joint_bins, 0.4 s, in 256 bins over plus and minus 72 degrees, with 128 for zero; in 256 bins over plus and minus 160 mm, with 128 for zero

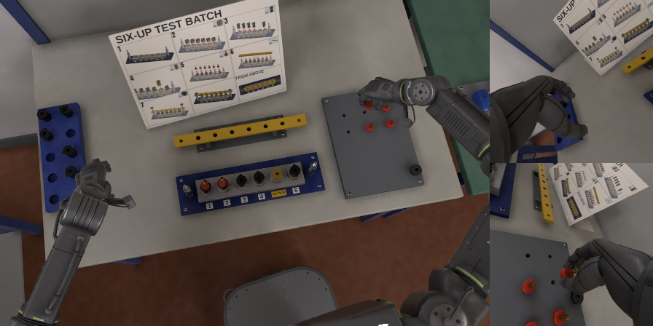R joints 89 63 -108 75 122 -42 -47, 577 -369 61, 0 0 -100, 74 68 0, 15, tips 13 25 104, 20 52 105, 5 52 105, -8 35 49, -18 34 45. L joints 103 72 -102 109 69 -60 43, 543 330 183, 0 0 -100, -100 0 0, 52, tips 12 -7 104, 20 -72 105, 5 -72 105, -8 -34 55, -18 -33 50. Torso joints 749. Base. Camera 246 88 1170, 24 -7 -97, -30 -95 0

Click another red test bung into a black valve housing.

142 127 120 156 103 134 168 1 128 125 129 128 129 128 128 129 129 128 128 127 128 128 127 128 128 128 128 128 128 128 166 128 128 128 128 128 128 128 128 128 128 128 128 128 128 128 128 128 128 128
